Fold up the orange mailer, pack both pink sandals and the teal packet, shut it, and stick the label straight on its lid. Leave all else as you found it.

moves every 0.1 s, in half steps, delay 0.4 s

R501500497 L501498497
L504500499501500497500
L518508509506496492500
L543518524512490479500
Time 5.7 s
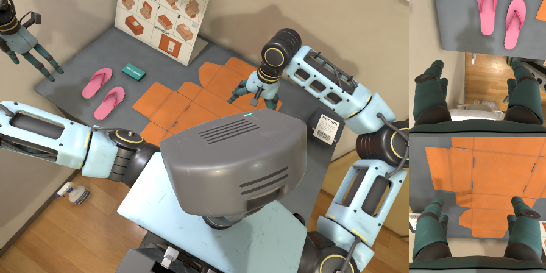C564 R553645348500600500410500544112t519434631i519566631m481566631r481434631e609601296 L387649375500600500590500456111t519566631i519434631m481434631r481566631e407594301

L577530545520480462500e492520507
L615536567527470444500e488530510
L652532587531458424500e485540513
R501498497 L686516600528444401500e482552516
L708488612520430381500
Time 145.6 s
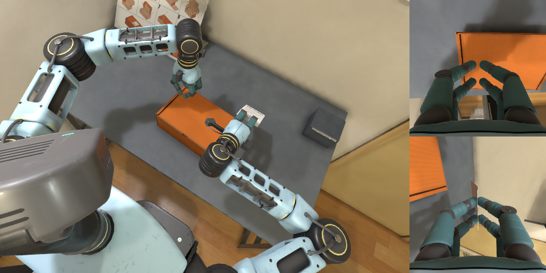C564 R547653339554537576521407531000t519494630i519506631m481506630r481495630e580639254 L502662371500600500581500442004t519511631i519490631m481490631r481511631e427619357

R417548536497500503500e424526546 L526502488
R456550522492498507500e461526516 L557508476502502499500
R486546509485498513500t500508497i500483491m500485492r500512494e489522497 L583520458
R500540500480498517500t500507497i500485492m500487493r500510495 L594532444
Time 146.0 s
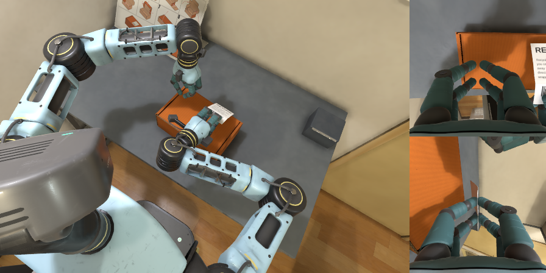C564 R521658343555537574522407530000t519494630i519506631m481506630r481495630e562644277 L502662371500600500581500442004t519511631i519490631m481490631r481511631e427619357

R502530499480498517500t500503499i500494497m500495498r500504498 L579538444
R502522499481498514500t500499500i500501500m500501500r500499500 L555538456
R500512500486498510500t500497500i500503500m500503500r500498500 L529528472
Rt500495500i500505500m500505500r500496500 L512516484
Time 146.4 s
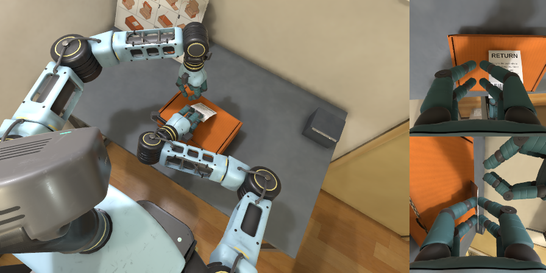C564 R510666348555541573524409534000t519494630i519506631m481506630r481495630e552648283 L508664369500600500581500441004t519511631i519490631m481490631r481511631e434619356

Rt500487500i500513500m500512500r500487500
Rt500486500r500485500 L501500497500500500500
Rt500487500r500486500
Rt500492500r500490500 L499498498
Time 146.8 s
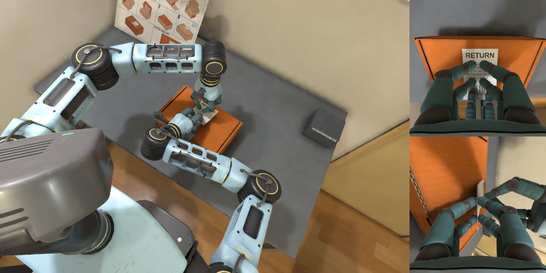C564 R511671348550553568531415543000t519493631i519507631m481508630r481493630e553650282 L519670361500600500581500441004t519511631i519490631m481490631r481511631e443621353

Rt500495500i500498499
Rt500505499i500491497m500494498r500507498
Rt500511498i500485495m500487496r500517496
Rt500511498i500486495m500486496r500517496
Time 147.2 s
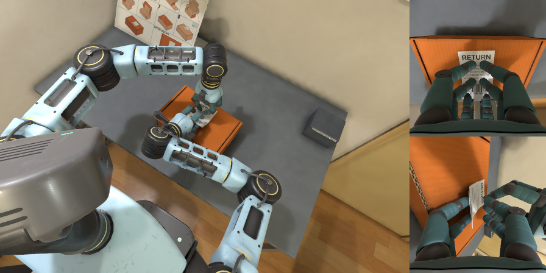C564 R510671348549555568532416544024t519478631i519519631m481518630r481480631e553651281 L520670361500600500581500441004t519511631i519490631m481490631r481511631e444622353

Rt500499500i500499500m500499500r500502500
Rt500490502i500510503m500509503r500489502
Rt500490502m500511503
hold
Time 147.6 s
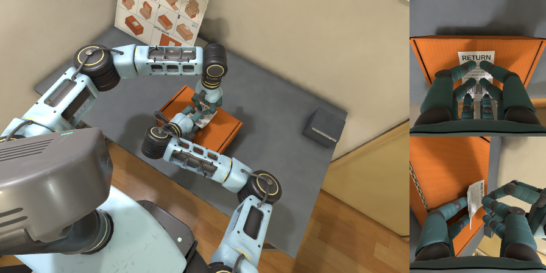C564 R510671348549555568532416544016t519480630i519512629m481514629r481481630e553651281 L520670361500600500581500441004t519511631i519490631m481490631r481511631e444622353

hold
Rr500498500 L499500498
Rr500498500 L499516498
L499536498
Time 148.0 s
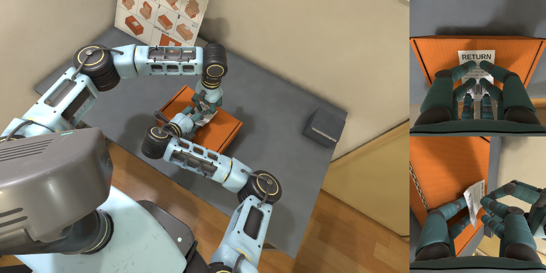C564 R511671348549555568532416544022t519476630i519514630m481516630r481480630e553651281 L520670361500600500581500441004t519511631i519490631m481490631r481511631e444622353

L499546498
L499542498
L499532498
L499522498t500504500i500496500m500496500r500504500
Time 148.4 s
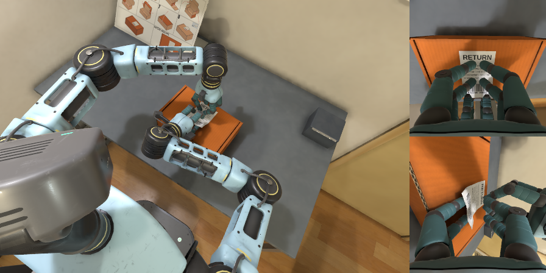C564 R511671348549555568532416544027t519474631i519517630m481519630r481476630e553651281 L520671361500600500581500441004t519511631i519490631m481490631r481511631e444622353

R496496493r500501500 L499518498t500515500i500483500m500481500r500515500
R493496490t500501499r500502500 Lt500517500i500479501m500478500r500517500
R489494485t500502499 Lt500518500i500477501m500476500r500519500
R486492481500500500500r500503499 Lt500514501i500480501m500480500r500516500
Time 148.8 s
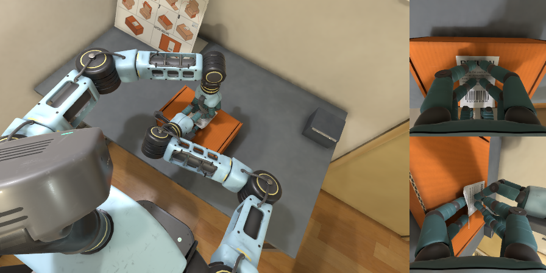C564 R511671349550555568532416544027t519474631i519517630m481519630r481474631e553651281 L520677361500600500581500441004t519511631i519490631m481490631r481511631e444625353

R486492483r500504499 L497514499t500511501i500483501m500487500r500512500
Rt500503499 Lt500502501i500498501m500500501r500499500
Rt500503499 Lt500495500i500511500m500514499r500488499
Rt500502500i500507500m500504500 Lt500490499i500519497m500522497r500479496
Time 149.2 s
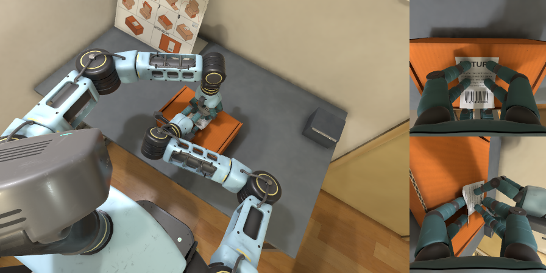C564 R510671348550554568532416544028t519473631i519517630m481519630r481473631e553651281 L520678361500600501581500441028t519523630i519479629m481475630r481522630e444625353

Rt500501501i500507501m500505501 Lt500489498i500520496m500519496r500482496
Rr500500501 Lt500490498i500515497m500512497
Lt500503502i500490503m500492503r500512503
Ri500501500
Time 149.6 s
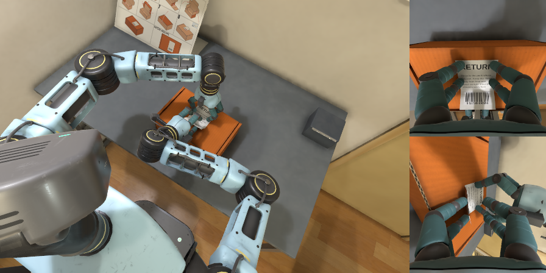C564 R508670346550554568531416544026t519475630i519517630m481519630r481476630e552651282 L520678361501600501581500441040t519528630i519471630m481469630r481527630e443626353

R499500503 Lt500507504r500514504
Lt500507504i500489503m500493502
Li500490503m500494502
Lt499507502i500491502m500495501
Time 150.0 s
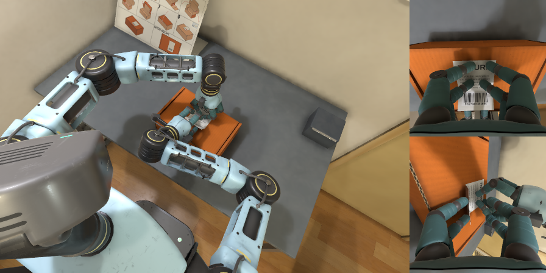C564 R509670346550554568532416544031t519476631i519523631m481523631r481476631e552651282 L520678360501600501580499441017t519521628i519487627m481485628r481512627e443626353

Li500492502m500496501
Lt499508502i500492502
R500500500 Li500492502
R499500496 Lt500508502i500492502
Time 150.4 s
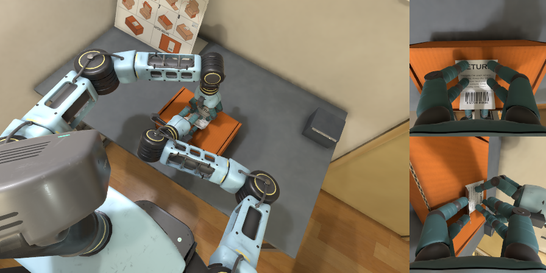C564 R508670346550554568532416544032t519476631i519524631m481523631r481476631e552651282 L520677360502600501581499441031t519523631i519476630m481475631r481526631e443626353

R493496485e499494504 Lt500509502i500492502
R489496478e500488506 Li500491502m500498500
R490496482e500488506 Lt500510502
R495498489
Lm500501500
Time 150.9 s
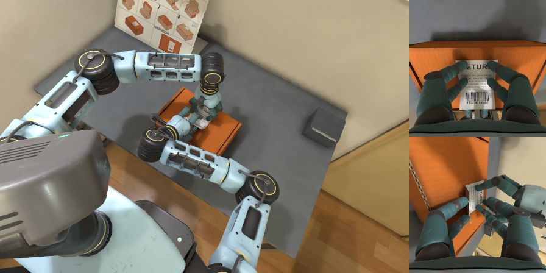C564 R508670346550554568532416544032t519476631i519524631m481523631r481476631e552651282 L520677361501600501581500441032t518524631i519475631m481473632r481526631e443626353

Lt500511501
hold
Lm500502500
Li500491501
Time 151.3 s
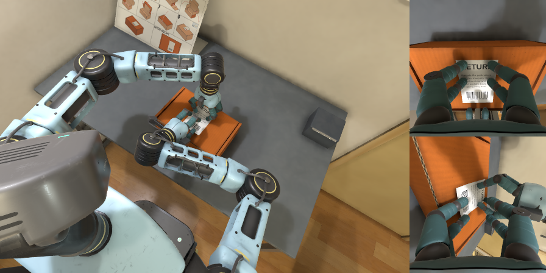C564 R507669343550554568531416544032t519476631i519524631m481523631r481476631e552650283 L520677361501600501581500441033t518524631i519475631m481472632r481526631e443626353

R502500499 Li500490501m500502499
R504500499 Lt500506501
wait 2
Lt500506501i500492502m500499500
Lt500505501
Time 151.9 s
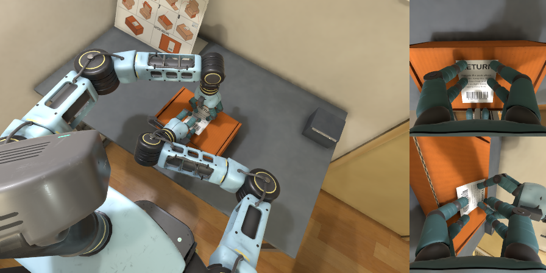C564 R507669343550554568532416544032t519476631i519524631m481523631r481476631e552650283 L520677361501600501581500441038t519528631i519474631m481474631r481526631e443626353

hold
hold
R505490490492500507500e513482500 Lt500504502
R514478477480498517500t500497500i500503500m500504500r500497500e528468496 Li500493502
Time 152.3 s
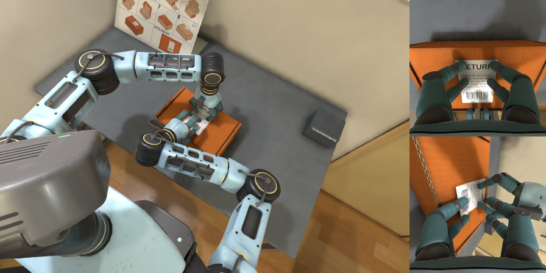C564 R507669343550554568532416544032t519476631i519524631m481523631r481476631e552650283 L520677361501600501581500441038t519528631i519473631m481475631r481526631e443626353

R545468457466498527500t500486500i500514500m500515500r500486500e566444476 L497504497497498503500
R581466437454496533500m500514500e604426443 L496490493497496503500t500499501i500498502m500503501r500496500
R615468425448496535500t500490500e627406409 L488484481t500487500i500511501m500511501r500488500
R630470418450494534500e631402376 L479482467t500485499i500514499m500512500r500488500
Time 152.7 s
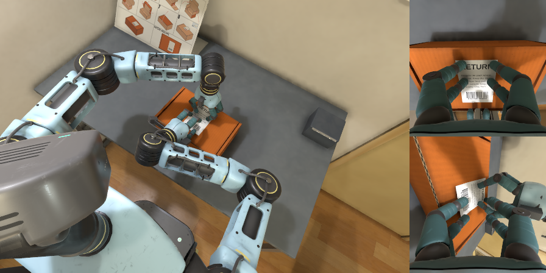C564 R508669342549556567533417546032t519476631i519524631m481524631r481476631e552649283 L520677361501600501581500441038t519527631i519473631m481474631r481526631e443626353

R636474418456488528500e614426354 L469484455t500486499i500516499m500512500r500488500e474488512
R640480425463482522500e595456339 L463490449t500494498i500510497m500507498r500493498
R645486432468478518500i500501500 L464500450t500497500i500504500m500503500r500497500
R648490438469474516500 L470508457t500496499i500505498m500504499r500496499
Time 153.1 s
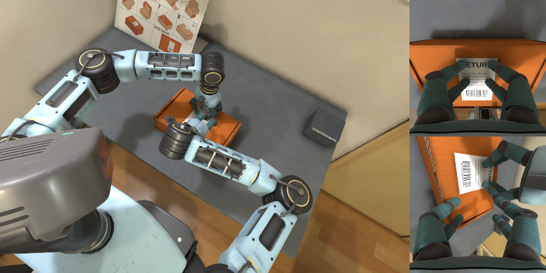C564 R520665333536578551544437564058t519463631i519536631m481537631r481464631e566639276 L519676359500600500582500442028t519521632i519476633m481480632r481520631e443625353

R649490440471474515500 L479516471t500499500i500502500m500501500r500499500
R645490441473474513500 L487522485t500497499i500505499m500504499r500496499
R610492456480480510500 L494520494t500501501i500500501m500500501r500501501
R565494472 L497516497t500505501i500495501m500496501r500505501
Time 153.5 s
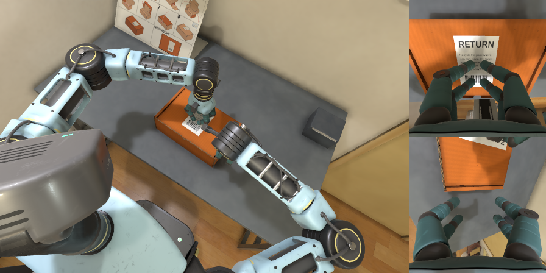C564 R543662321521591537543458580060t519462631i519538631m481538631r481463631e583629252 L514675352500600501582500443007t519511631i519488631m481488631r481511631e438624355

L497508499t500517501i500483501m500483501r500517501
Lt500520500i500481500
Lt500520500i500480500
Lt500514500i500484500
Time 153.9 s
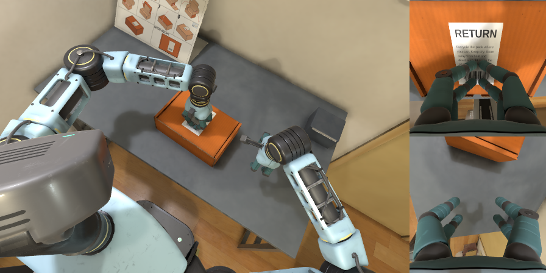C564 R564661312509596526534473590060t519462631i519538631m481538631r481463631e587628231 L512678349500600500582500443002t519509631i519491631m481490631r481510631e436626356

R498500501 Lt500509500i500488500
Lt500507500
Lt500496500i500507500m500506498r500494498
Lt500488499i500516498m500513497r500488497
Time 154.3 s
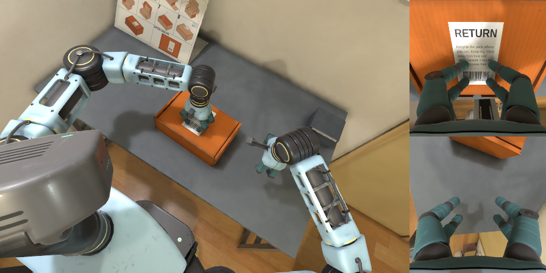C564 R566661311508597525533474591060t519462631i519538631m481538631r481463631e587628229 L512678349500600500582500443036t519528630i519475630m481476631r481524631e436626356

Lt500485498i500521496m500516495r500484495
Lm500513496r500486496
L496490501t500500501i500494502m500489502r500511502
L494472502t500505502i500488504m500484504r500516504
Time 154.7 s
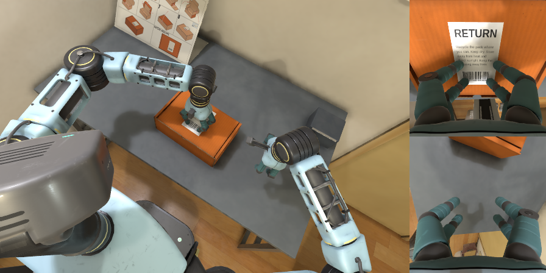C564 R566661311509597525533474591060t519462631i519538631m481538631r481463631e587628229 L512678349500600500582500443046t519532630i519470630m481477630r481523630e436626356

L487442506t500518502i500476503m500474503r500526503
L473416515501502502500t500514500m500482501
L449410530503510501500t500509500i500488500r500512500
L422420545505522503500e436462511
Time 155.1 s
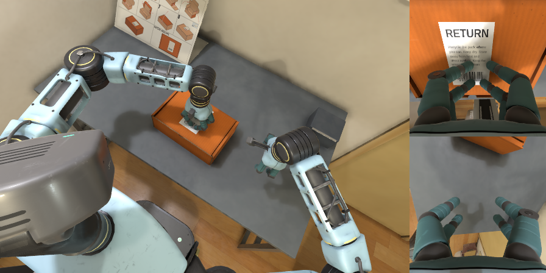C564 R566661311509597524533474591060t519462631i519538631m481538631r481463631e587628229 L512678349500600500582500442024t519523630i519482629m481484629r481516629e436626356

L401440558508534506500e416470511
L384458565509544508500e404478509
L377470569511550509500
L375474570511552509500
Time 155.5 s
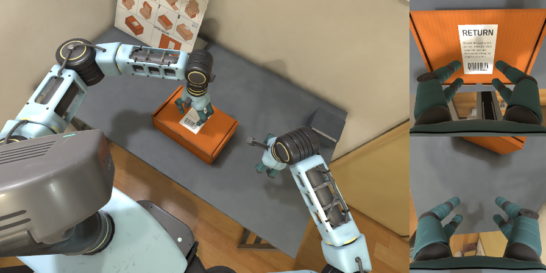C564 R566661311509597525533474591060t519462631i519538631m481538631r481463631e587628229 L508666352500600501580501440058t519538631i519463631m481464631r481536631e433622356

L373476570511552509500
L373476570511552509500
L373476570511552509500
L375478570511552509500
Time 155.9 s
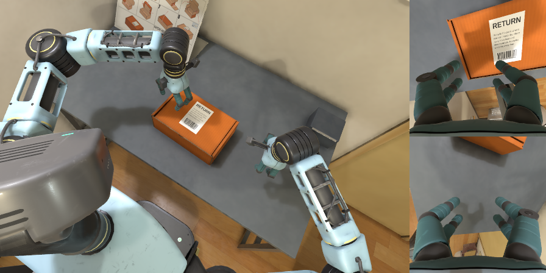C564 R566661311509597524533474591060t519462631i519538631m481538631r481463631e587627229 L490658362497600506564507423059t519538631i519462631m481463631r481537631e418618358

L405482552509540508500
L442490530
hold
hold
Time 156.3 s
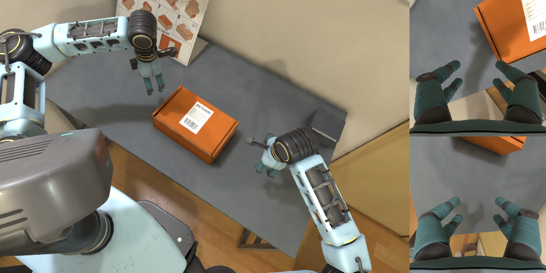C564 R566661311509597525533474591060t519462631i519538631m481538631r481463631e587627229 L470655374496599513539514409059t519538631i519462631m481463631r481537631e400618356

hold
hold
hold
hold
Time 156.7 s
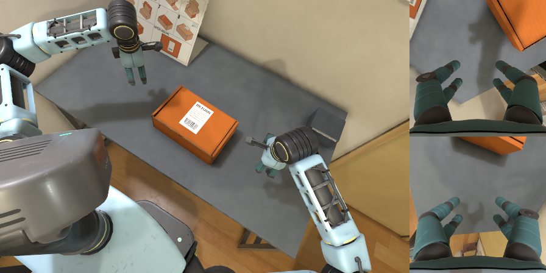C564 R566661312509597524533474591060t519462631i519538631m481538631r481463631e587627229 L460653380496598517526517405059t519538631i519462631m481463631r481537631e391618352

hold
R497498497
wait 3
R499500498
hold
hold
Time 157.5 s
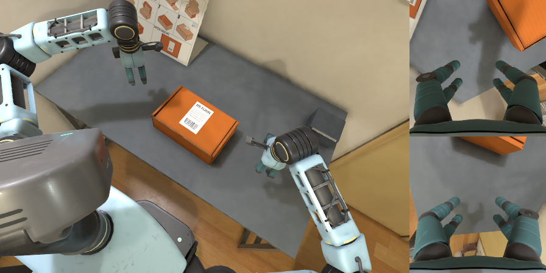C564 R566661311509597524533474591060t519462631i519538631m481538631r481463631e587627229 L460653380495598517526517405059t519538631i519462631m481463631r481537631e391618352

hold
hold
hold
hold
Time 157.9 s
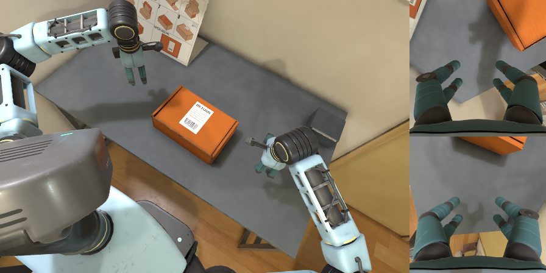C564 R565661311509597524533474591060t519462631i519538631m481538631r481463631e587627229 L460653380495598517526517405059t519538631i519462631m481463631r481537631e391618352

hold
hold
hold
hold
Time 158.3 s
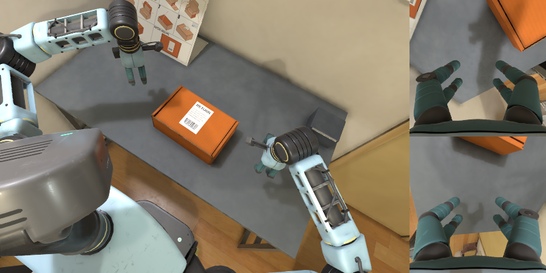C564 R565661311509597524533474591060t519462631i519538631m481538631r481463631e587627229 L460653380495598517526517405059t519538631i519462631m481463631r481537631e391618352

done
